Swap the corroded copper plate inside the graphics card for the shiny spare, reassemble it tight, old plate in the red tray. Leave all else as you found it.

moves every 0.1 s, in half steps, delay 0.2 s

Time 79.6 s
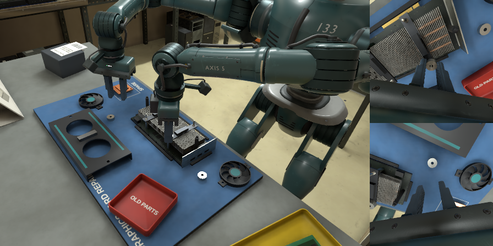C538 R456616427499600500406499535031e477558498 L496618387499600501510501401022e565550358

R510488516502616498500e504498514 L502498498500378500500
R508490514502614500500e504496512 L502498498500378500500
R506494510500600500500e504498512 L502498498500376500500
R504496506500580500500e502496504 L502498498500382500500
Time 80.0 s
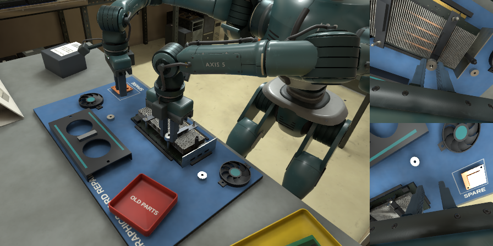C538 R459613431500600500465500594031e478557502 L496618387499600500584501445022e565547360

R502496502500546500500 L502498498500426500500
L500498498500472500510
L500498498500496500505
L500498500500508500507
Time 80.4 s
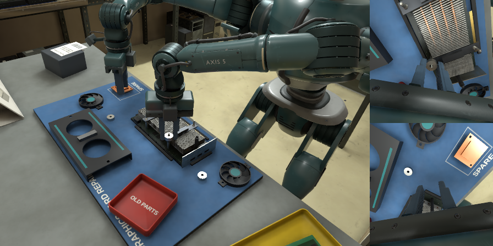C538 R459612432500600500511500599031e479556504 L496618387499600501600500507022e565544362

L500496502500550500500
L500494502500596500500
L500492500500620500500e504510490
L500492498500624500500e502506494
